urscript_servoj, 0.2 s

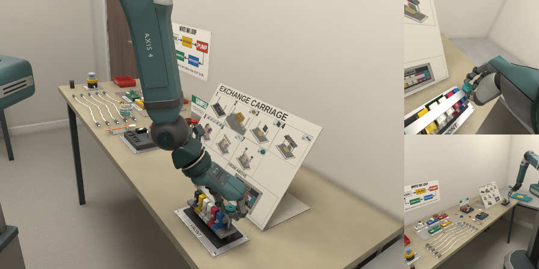R joints 90 60 109 -30 31, 91 -553 98, 31 -13 -94, -41 -91 -1, 11, tips 9 34 122, 29 61 125, 4 58 124. Torso joints 836. Base. Camera -479 -529 541, 90 8 -42, 12 -99 7
servoj([1.5688, 1.0474, 1.9028, -0.5198, 0.5359])
rq_move(227)
set_thumb([0.009, 0.034, 0.122])
set_index([0.029, 0.061, 0.125])
set_middle([0.004, 0.058, 0.124])
set_torso([0.836])
set_base([0.000, 0.000, 0.0000])

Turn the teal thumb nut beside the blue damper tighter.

servoj([1.5626, 1.0461, 1.8897, -0.5012, 0.4896])
rq_move(255)
set_thumb([0.008, 0.033, 0.122])
set_index([0.029, 0.062, 0.125])
set_middle([0.004, 0.059, 0.124])
set_base([0.000, 0.000, 0.0002])
